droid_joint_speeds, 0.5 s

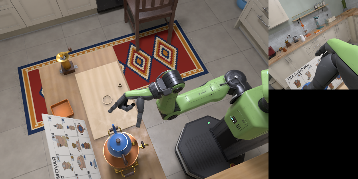R joints 79 0 103 -112 67, 634 -132 470, 66 55 -50, 68 -73 9, 71, tips 15 -12 123, 15 105 124, 7 44 74, -10 40 65. Torso joints 536. Camera 688 143 1249, -15 -42 -89, -94 35 -1

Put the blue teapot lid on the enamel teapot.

done
